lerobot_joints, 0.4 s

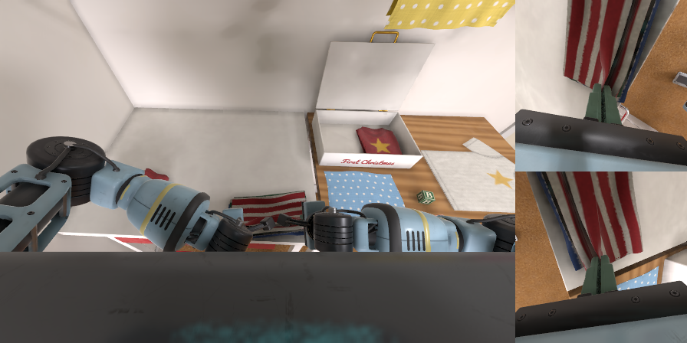R joints 64 42 -88 129 19 -86 -5, 366 -139 173, 47 3 -88, 88 6 47, 3. L joints 90 18 -117 123 31 -89 32, 347 60 172, 48 3 -88, -88 -6 -48, 3. Torso joints 470. Base. Head 0 55. Camera 143 0 737, 57 0 -82, 0 -100 0
{"right_j1.pos": 63.7, "right_j2.pos": 41.7, "right_j3.pos": -88.4, "right_j4.pos": 129.2, "right_j5.pos": 18.6, "right_j6.pos": -86.2, "right_j7.pos": -5.5, "right_grip.pos": 2, "left_j1.pos": 89.7, "left_j2.pos": 18.1, "left_j3.pos": -116.8, "left_j4.pos": 123.1, "left_j5.pos": 31.4, "left_j6.pos": -88.9, "left_j7.pos": 31.7, "left_grip.pos": 2, "t1.pos": 469.7, "forward.pos": 0.0, "left.pos": 0.0, "turn_left.pos": 0.0, "pan.pos": 0.0, "tilt.pos": 54.9}

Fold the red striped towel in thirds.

{"right_j1.pos": 62.1, "right_j2.pos": 41.9, "right_j3.pos": -89.8, "right_j4.pos": 129.7, "right_j5.pos": 14.2, "right_j6.pos": -86.1, "right_j7.pos": -4.2, "right_grip.pos": 4, "left_j1.pos": 88.1, "left_j2.pos": 17.0, "left_j3.pos": -118.4, "left_j4.pos": 123.3, "left_j5.pos": 27.8, "left_j6.pos": -90.9, "left_j7.pos": 33.8, "left_grip.pos": 4, "t1.pos": 469.8, "forward.pos": 0.1, "left.pos": 0.1, "turn_left.pos": 0.0, "pan.pos": 0.0, "tilt.pos": 54.8}
